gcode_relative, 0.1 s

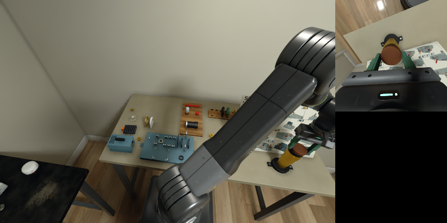R 361 -497 172, 0 -1 -100, 22 98 -1, 59. Base. Camera -89 12 751, 70 12 -70, 17 -99 0

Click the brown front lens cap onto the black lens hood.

G91 G1 X-0.1 Y-0.1 Z-1.6 A0.0 B0.0 C0.0 S49.0
